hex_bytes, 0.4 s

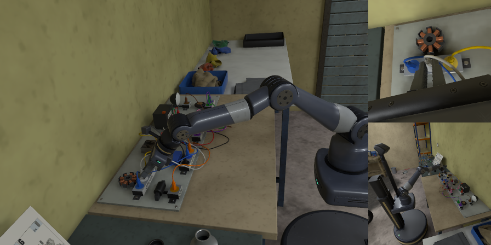R -204 625 847, -64 77 5, 8 0 100, 12. Base. Camera 684, -5 46 88, 99 11 0

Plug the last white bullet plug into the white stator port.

791806863800800800FF6800800800
